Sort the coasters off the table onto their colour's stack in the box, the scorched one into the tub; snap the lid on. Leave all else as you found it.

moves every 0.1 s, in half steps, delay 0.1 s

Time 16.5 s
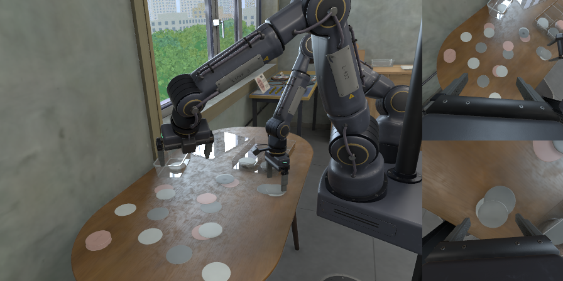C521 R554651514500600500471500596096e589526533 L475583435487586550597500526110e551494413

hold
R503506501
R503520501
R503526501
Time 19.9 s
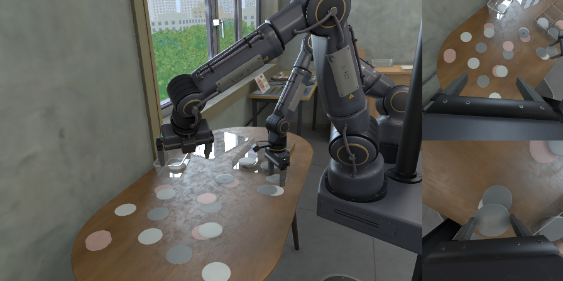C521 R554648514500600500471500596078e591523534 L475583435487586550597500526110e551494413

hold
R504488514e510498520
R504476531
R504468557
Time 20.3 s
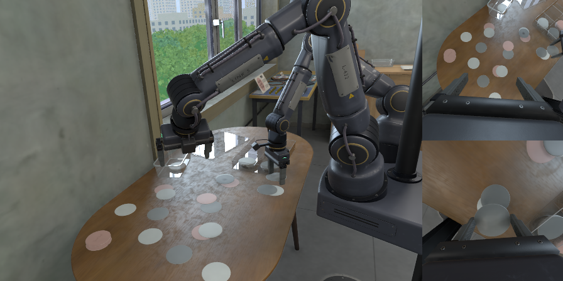C521 R554646516500600500471500596078e592523535 L474582435487586550597500526110e551494413

R504466578
R504472594
R505482600
R505492606
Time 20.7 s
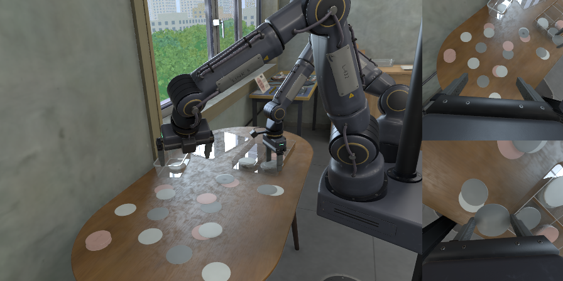C521 R555640534500600500471500596078e602521545 L475583435487586550597500526110e551494413

R506500602
R506514593
R505528574
R504544546
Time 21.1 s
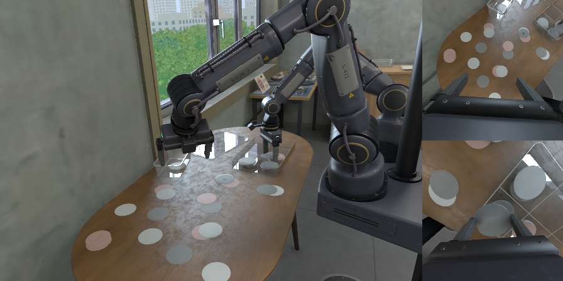C521 R555642555500600500471500596078e609525556 L475583435487586550597500526110e551494413

R502552516
R501542502
R502526499501500502510
R502512499
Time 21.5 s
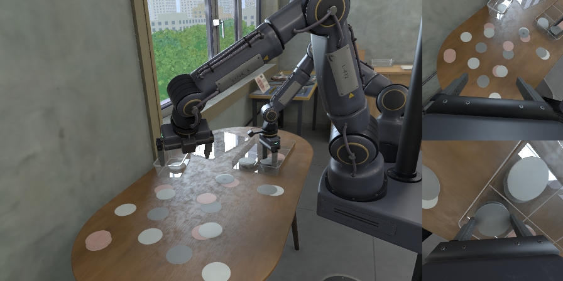C521 R556651559500600500471500596078e606532559 L475583435487586550597500526110e551494413

R504504498500500500500
hold
hold
hold
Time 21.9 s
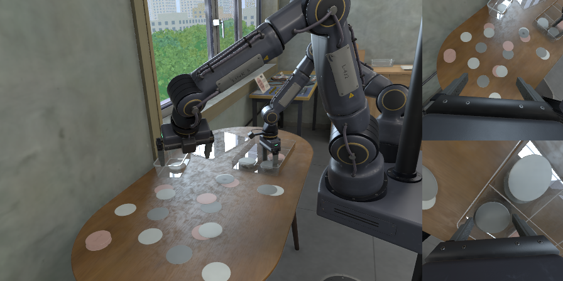C521 R556653559500600500471500596088e606533560 L475583435487586550597500526110e551494413

hold
hold
R502480499
R501462497
R498448490500502500500
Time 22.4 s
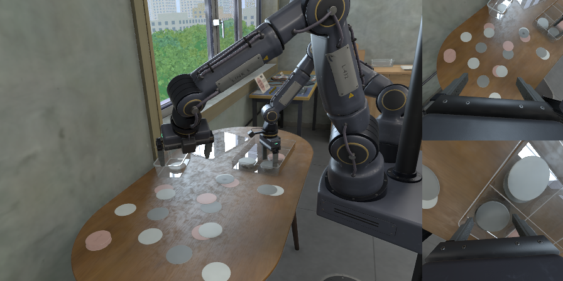C521 R556650558500600500471500596088e606532559 L475583436487586550597500526110e551494413

R496446480500506500522
R490458456500516500500
R486474434500528500500
R484488426500536500500
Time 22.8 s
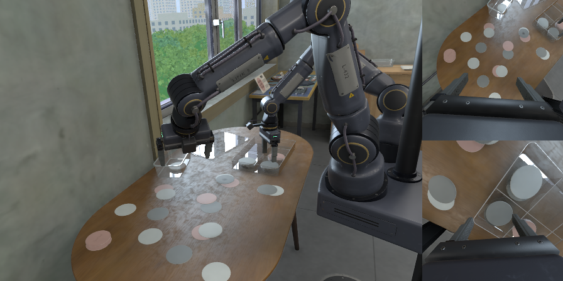C521 R554640551500600500480500598088e608525555 L475583435487586550597500526110e551494413

R485496428500538500500
R485502428500538500500e467494457
R484504426500538500500
R483508429498536501500
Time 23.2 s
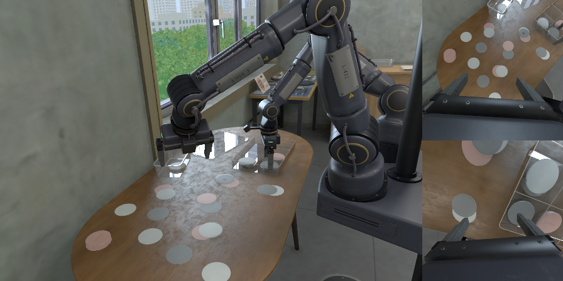C521 R550640535500600500508500600110e601521545 L475583435487586550597500526110e551494413

R484516431498536501500
R486530436500534500500
R488540440501530502500
R492544460501518502500
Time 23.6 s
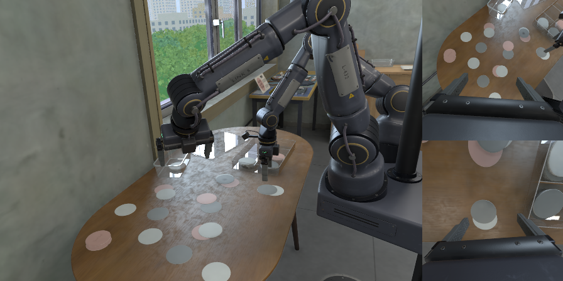C521 R546645520500600500534500594110e592522534 L475583435487586550597500526110e551494413

R498538479
R501522491
hold
hold
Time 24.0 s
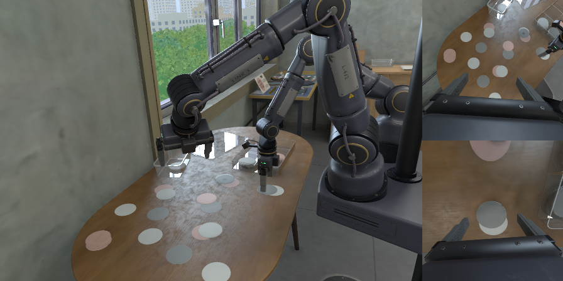C521 R545652516500600500539500592110e586527528 L475583435487586550597500526110e551494413

hold
R503512497500492500500
R503524492500484500500
R501526493498486501500
R501522497
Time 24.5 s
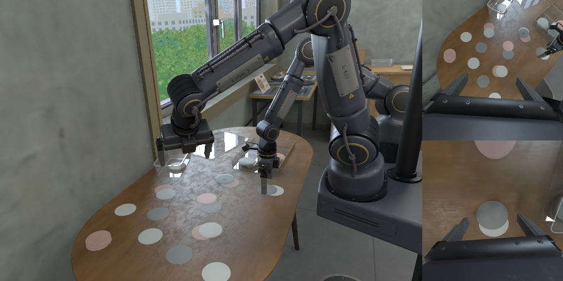C521 R545655515500600500534500594110e584529528 L475583435487586550597500526110e551494413

R504518498500498500500
R504510500
R502506499
R502504499
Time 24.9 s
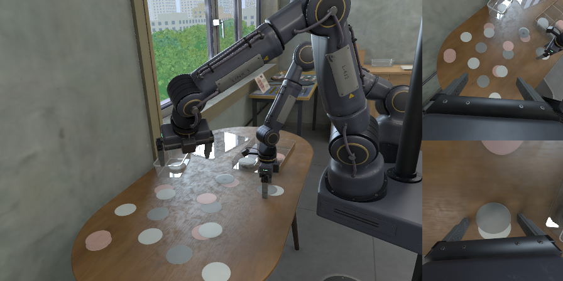C521 R545659514500600500531500595110e582532528 L475583435487586550597500526110e551494413

R502506499500500500468
hold
hold
hold
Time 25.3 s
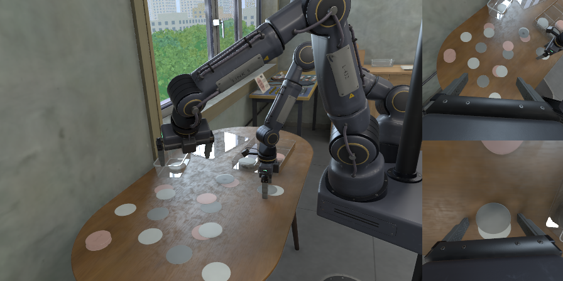C521 R545659514500600500531500595110e582532528 L475583435487586550597500526110e551494413

hold
R503506501
hold
hold
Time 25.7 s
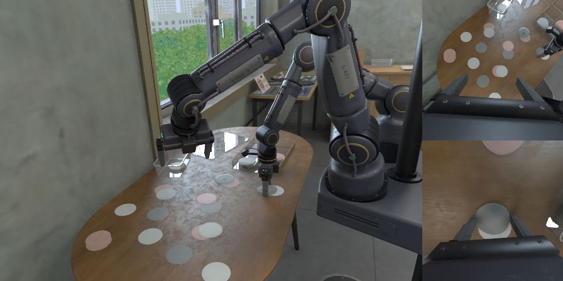C521 R545659514500600500531500595079e582532528 L475583435487586550597500526110e551494413

R503494503
R504482505
R505460513500496500500
R508442525500488500500
